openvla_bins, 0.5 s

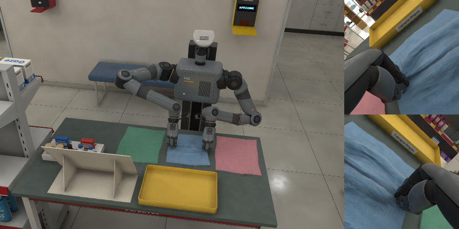R 12 182 1869, -4 84 55, -11 54 -83, 0, tips 16 44 121, 24 53 126, 6 58 124, -13 50 121. L 194 204 1857, -6 84 54, 13 -53 84, 0, tips 14 -41 121, 23 -46 123, 6 -55 122, -13 -48 121. Base. Camera 1200, 4 -83 -55

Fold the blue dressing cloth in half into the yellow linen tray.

128 111 106 128 128 128 0 128 128 128 128 128 128 128 127 128 128 127 128 129 110 105 129 129 127 0 128 128 128 128 128 128 128 128 128 128 128 128 128 128 128
